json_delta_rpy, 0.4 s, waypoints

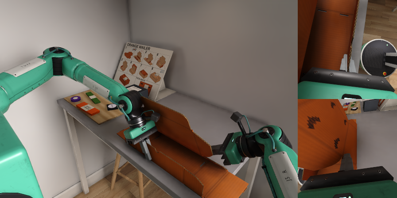R 629 -133 58, -16 82 -54, 98 20 1, 0. L 510 21 18, 1 -42 -91, -100 1 -2, 3. Base. Camera 122 -395 525, 62 65 -44, 72 -69 -2

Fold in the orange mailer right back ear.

{"right": {"position": {"x": 33.5, "y": -34.2, "z": 1.9}, "rotation": {"roll": -2.6, "pitch": -0.4, "yaw": -12.3}}, "left": {"position": {"x": -1.0, "y": 0.6, "z": -13.8}, "rotation": {"roll": 0.2, "pitch": 0.9, "yaw": -0.2}, "grip": 0.00}, "base": {"forward": 0.1, "left": 0.0, "turn_left": 0.0}}
